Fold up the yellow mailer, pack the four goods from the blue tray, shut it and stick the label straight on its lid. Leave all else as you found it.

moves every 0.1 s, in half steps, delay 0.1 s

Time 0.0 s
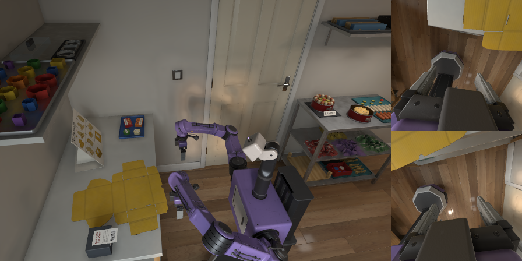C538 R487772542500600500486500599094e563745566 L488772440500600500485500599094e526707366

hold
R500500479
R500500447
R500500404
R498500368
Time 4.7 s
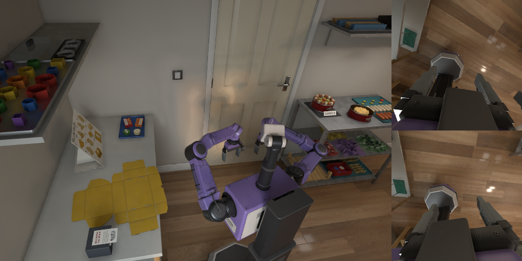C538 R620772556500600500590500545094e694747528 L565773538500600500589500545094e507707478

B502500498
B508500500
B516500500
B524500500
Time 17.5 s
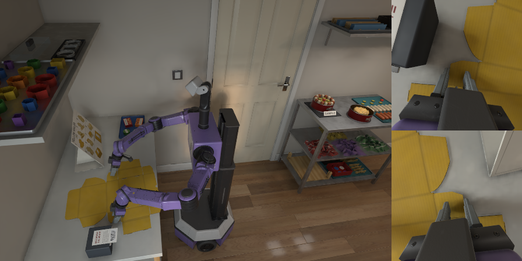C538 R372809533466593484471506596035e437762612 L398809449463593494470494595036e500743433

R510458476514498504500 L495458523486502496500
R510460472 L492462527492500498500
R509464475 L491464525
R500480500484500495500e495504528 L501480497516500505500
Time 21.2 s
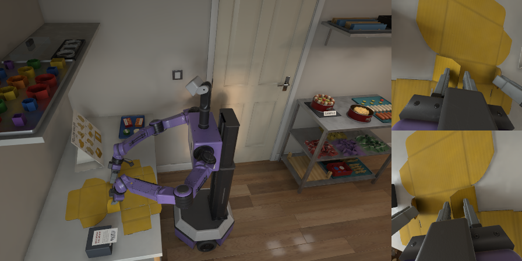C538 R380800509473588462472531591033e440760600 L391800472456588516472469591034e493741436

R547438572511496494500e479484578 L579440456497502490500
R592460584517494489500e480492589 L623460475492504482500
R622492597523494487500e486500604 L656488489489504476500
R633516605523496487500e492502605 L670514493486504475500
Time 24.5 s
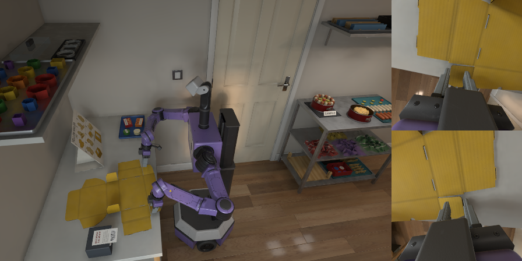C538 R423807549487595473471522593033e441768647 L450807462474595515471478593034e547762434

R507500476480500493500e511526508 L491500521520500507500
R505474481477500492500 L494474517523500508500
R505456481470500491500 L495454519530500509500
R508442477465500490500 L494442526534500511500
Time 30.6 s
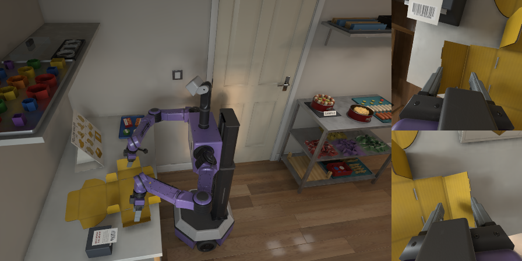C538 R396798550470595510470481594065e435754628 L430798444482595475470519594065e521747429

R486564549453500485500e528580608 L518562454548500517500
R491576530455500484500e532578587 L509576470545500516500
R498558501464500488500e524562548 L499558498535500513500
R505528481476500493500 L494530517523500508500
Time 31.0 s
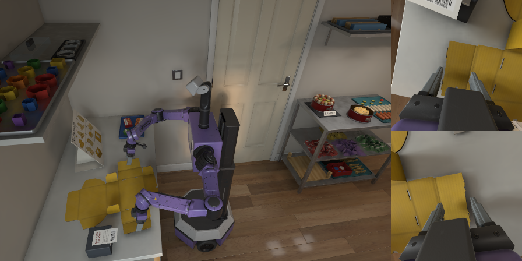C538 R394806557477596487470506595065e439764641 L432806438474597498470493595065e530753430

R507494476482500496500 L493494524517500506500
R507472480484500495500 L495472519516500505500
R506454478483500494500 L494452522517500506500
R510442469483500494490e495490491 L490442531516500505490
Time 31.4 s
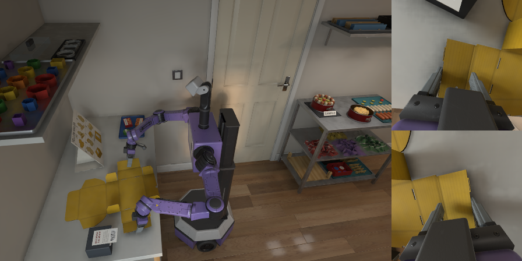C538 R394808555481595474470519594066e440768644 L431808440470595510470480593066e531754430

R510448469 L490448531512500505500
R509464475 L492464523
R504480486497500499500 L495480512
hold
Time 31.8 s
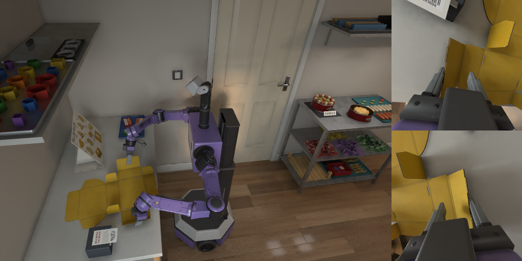C538 R396800551483593468471527592057e439766643 L430800444467593517471473592057e531754430

hold
R502500499500500500460 L501498502500500500460
R500500500500500500460 L501500502500500500460
R500500500500500500460 L501500502500500500460
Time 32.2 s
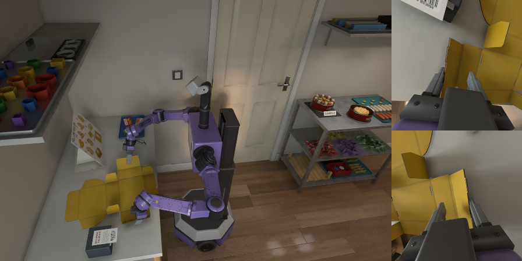C538 R396799550483593467471527592055e439765643 L429799445467593517471473592043e531754430

R502502499500500500475 L499502503502500499483
hold
R500502500500500500500
L500500500497500499500
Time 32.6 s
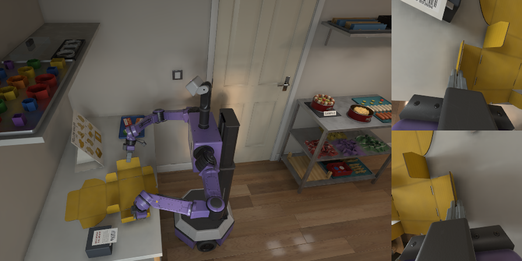C538 R396799550483593467471528592002e439765643 L429799445467593518471472592003e531754430

R499494498505500502500 L499494503494500497500
R500484496514500504500 L498484505486500496500
R501472490519500505500 L496472509483500494500
R504462486522500506500 L496464514478500494500
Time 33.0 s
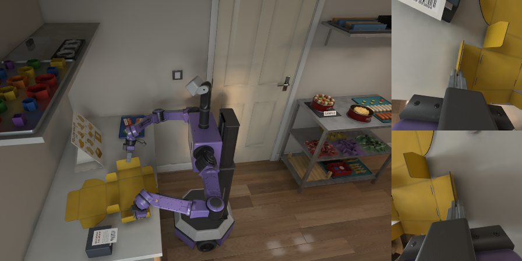C538 R396798550483593469471526592002e439764642 L429798446468593515471475592002e530753430

R507452480523500508500e484450450 L493454520477500492500
R510446472523500508500e485446440 L491446530477500492500
R514440460523500508500e487442427 L487440542477500492500
R517440447523500508500 L483440553478500494500
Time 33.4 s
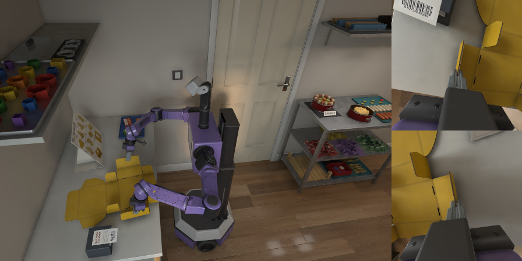C538 R397791547479596481470512595002e436756634 L428791448472596503470488595002e525749429

R521444436525500509500 L480446563475500491500
R526452426528500510500e508438386 L478452572472500490500
R527464421534500511500 L475464578466502489500
R526474424534498511500 L476474577466502489500e404432533
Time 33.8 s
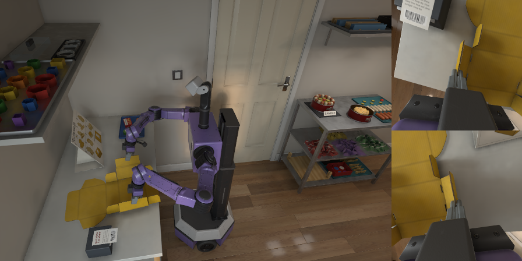C538 R400782537475597496470496595002e435745619 L425782458477597488469504595002e514740430

R519486444524498510500 L484486557476500493500
L491494533487500498500
hold
R503498496
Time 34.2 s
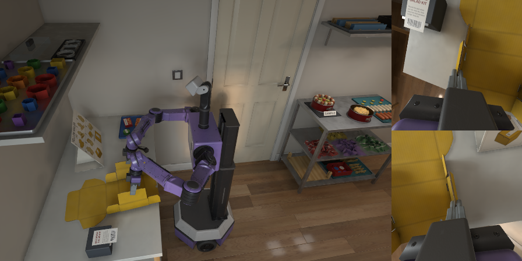C538 R403779527470595512470479593002e439739602 L422779468481594473470521593002e501731435

R502498499500500500500
hold
hold
hold
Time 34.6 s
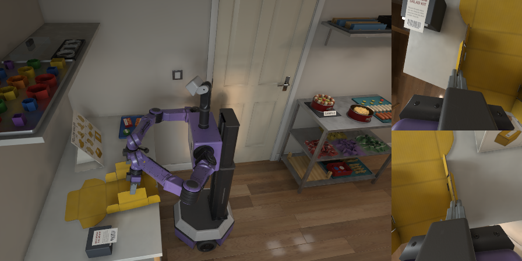C538 R403779527469594512471479593002e440738601 L422779468481594473470521593002e501731435

R493504524486500496500 L509504475511500503500
R484512550476500493500e473532588 L516510450524500507500
R476522573465500490500e468554625 L524522427535500510500
R476530580461500487520e478570638 L526530424541500512520
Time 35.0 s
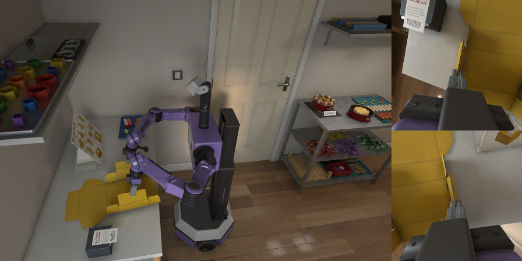C538 R402779530471595507470484594002e438740607 L423779465479595478471516594002e505734433

R478532572461500487500 L524532432539498513500
R484524557464500488505 L518524446535498510511
R497488540476500493500 L519488464524498507500
R517452527487502501504e503490546 L514456483513500502503
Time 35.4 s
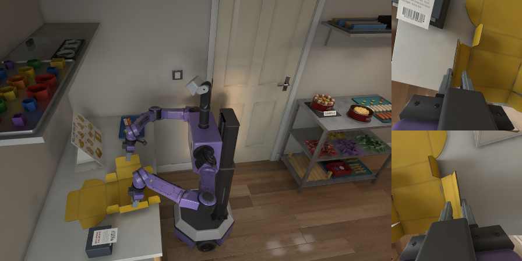C538 R399784542477596485470508595024e435751628 L427784454473596500470492595024e521745429

R560448506491502521500e503480535 L475452500507502487500
R601472488491504542503e503488530 L427472513506504469504
R626510476489506554500e503496521 L386502522506504458500
R632542475489506559500e498500501 L369526524509504454500
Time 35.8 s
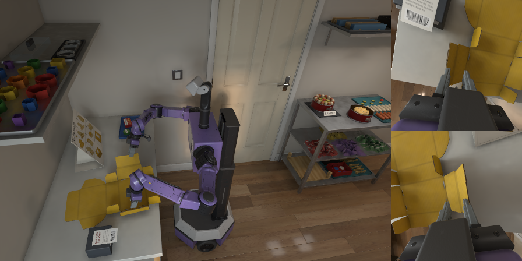C538 R407777544468592478470512594031e436750636 L424778452478597507470487595031e516742430

R630564478487506555500e497508479 L369548524507504455500
R623576482489504550503e494512456 L379560521508504457503
R607576487489502543500e494516444 L397564520505504463500
R586566491492502534500e496520436 L417558519504504470500
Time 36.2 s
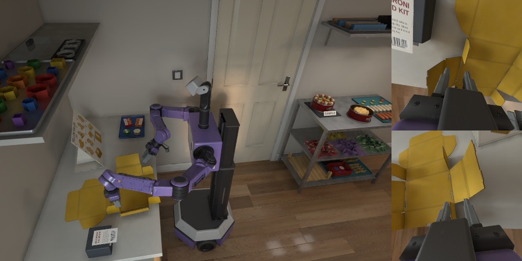C538 R428786540440576475470508595034e436750634 L403784455506599512469490595034e484731443

R556542494494502522500e498512451 L446538514
L474522507502502492500
hold
R504502500 L499502498500500500500
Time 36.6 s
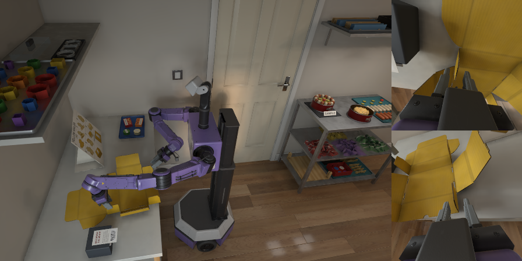C538 R439795539428564473470507595034e435753625 L392791458519597514470492595034e465736459

hold
hold
R482516492503500501500 L504524503
R463532482 L507548505497500499500
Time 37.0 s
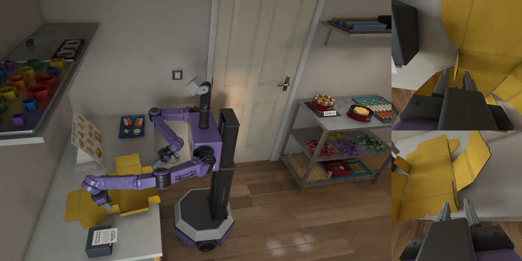C538 R439796539428564473470507595034e435753625 L392792458519597514470492595034e465737459

R448544476505500502500 L510568506
R448544476504500500496e503526496 L510568506497500499496
R464532484503500501500 L507548505497500499500
hold
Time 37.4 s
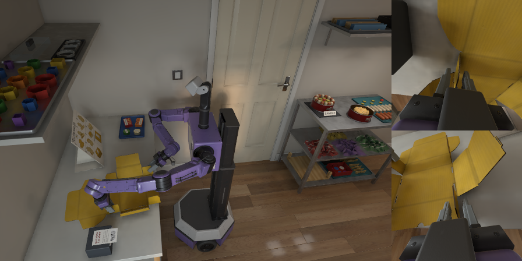C538 R431802535428564475470504595030e435755624 L394802459520597513470494595030e466739458

hold
R500500500500500500470 L501500502500500500470
hold
hold
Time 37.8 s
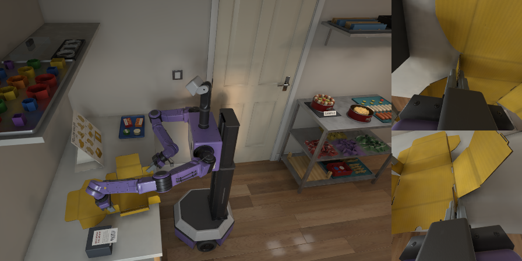C538 R430803534428564475470504595006e435757624 L394804459520597512470494595007e466739457

hold
R499500498502500499500 L500500500498500501500e503504496
R495496498505500488500 L501498502495500503500e507500492
R492494498510500476500 L502496504489500506500e513492486
R482490496514500456500 L502496504487500509500
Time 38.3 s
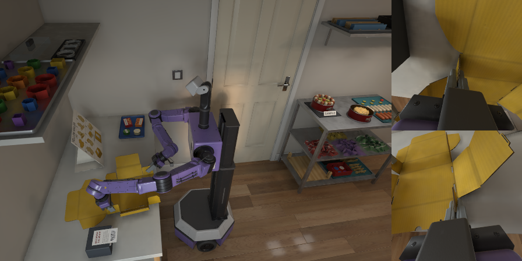C538 R429803534431569476470503595006e435756624 L394804459519598509470496595007e467739456

R476488493521500438500e498480501 L505494504488500511500
R467488491526502419500e499484489 L505494504489500513500
R461488487528502407500e500488463 L506494503490500515500
R459492484528502402500e503490439 L507494505491502516500
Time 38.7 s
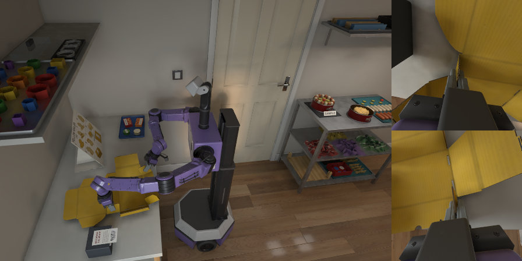C538 R425801533466593489471501596007e435753623 L394803460510599501469502595007e472736452

R459498484528504402500e509494417 L508494507491502516500
R462506485526504410500e516500397 L510494510489502517500
R467510486522504424500 L510494510486502519500
R482510492511502457500 L513494511482500526500
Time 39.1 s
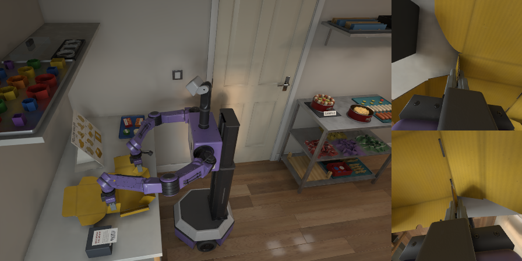C538 R419800531519598504472501596007e437752607 L396802460499600494467506594007e477734447

R498508496501502497500 L515492510480500529500
R514504504489502538500 L518492513477498538500e557500462
R524502507479504566510e482504592 L521492513476498543500e540502473
R531502510476502577500e484504596 L524494514474498549500e564508462
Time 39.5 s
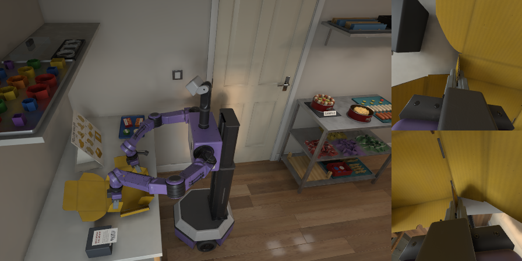C538 R419800531515599503472502596007e437752607 L398801461483597482464511593007e483732443

R530500509475502578512e492504580 L526494513473496554500e563512465
R523498508475500578500e496500559 L526496513474496560500e561524466
R515496503476500580500e498500542 L527500512475496562500e556532469
R505496502474500581500e500502525 L525504512478498560500e536524482
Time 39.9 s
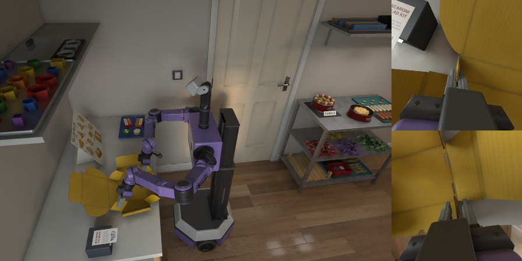C538 R423801532469595489472502596028e435752621 L402799463456583467458513590007e494734437

R502494499474502581500 L524506510481498556500e542538477
R499492498475502575500 L521510509487500546500e529536486
R499492498479500569492 L517510506491500537500
R498490496485500547500 L511510503495500523500
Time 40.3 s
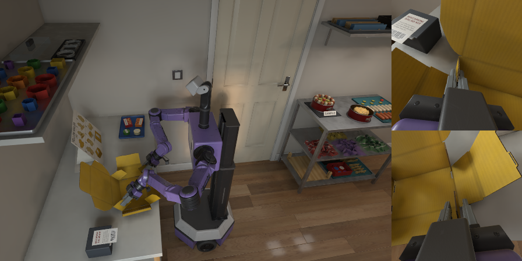C538 R424800533431569478472503596028e435753624 L406799465432561459454509588007e501739433

R499494498492500527500
L502510499
R500500500499500503480
hold
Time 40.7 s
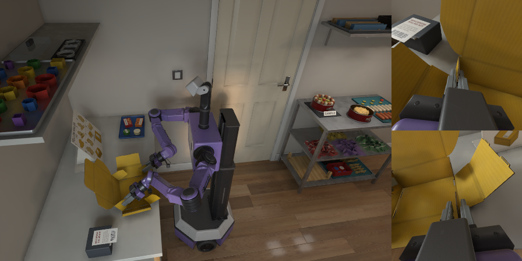C538 R424799533421556475472503596009e435754622 L407799466428554457454507588007e502742433

hold
R496502497
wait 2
R496502497501502497500 L493508495508500482500
R495502498502502495500 L486506492516504464500
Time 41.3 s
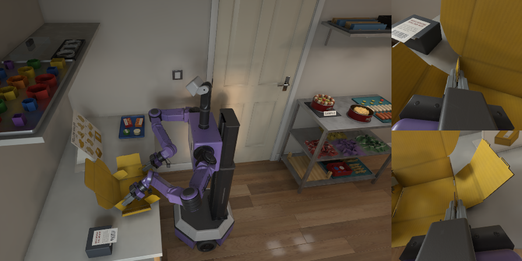C538 R424799533421556474471503596006e435754623 L407799466428554457454508588007e502742433

R494502497502502492500 L476506486527510442500
R491502496503500489500 L471506480536516430510
R491502496506500485500 L467506477545518425500
R488502495507500480500 L462500480549518427511e439472529
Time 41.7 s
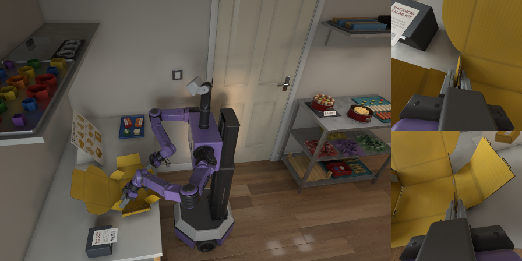C538 R423799532424561475471503596006e435753623 L403801462454585474463508593017e499736435

R487502498509500475500 L466498489547514428500e418480541
R485502497509500470500 L474500494544510430500
R482504496510500465500e500500504 L481500499536506430500
R481504495512500464500e500500500 L487498501529504433500
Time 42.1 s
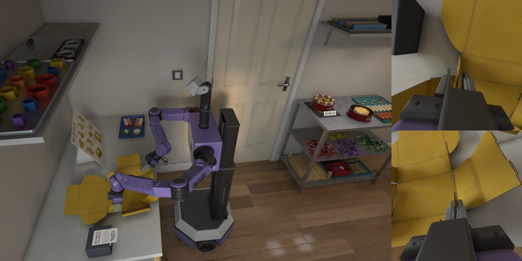C538 R421799531435573479472503596006e435752624 L398801460492600499470499595028e483733443

R484504495511500466500e500502496 L490494503523504439500
R489504497510500472500e500500488 L492494502518502449500
R494502497 L495496503512500468500
hold
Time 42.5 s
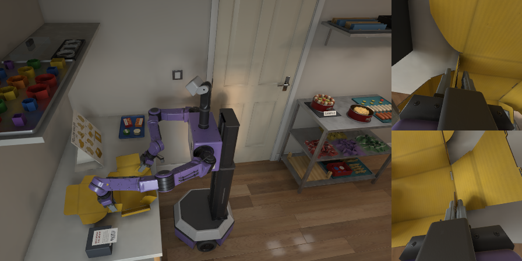C538 R418800531447583483472502596006e435752623 L397800460522597509471497596028e470735454

L502498499502500495500
R500500500501502497500
hold
hold
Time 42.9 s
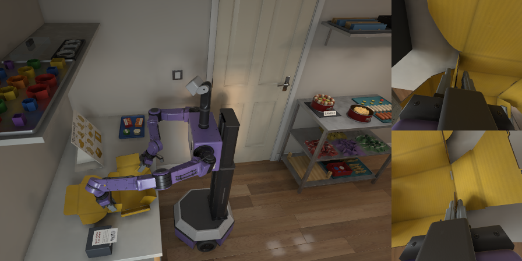C538 R418800531449584483472502596006e435752623 L397800460526596511471497596028e466737458

hold
L499504498503498489488
L499506498506496478472
L497508499507498480500
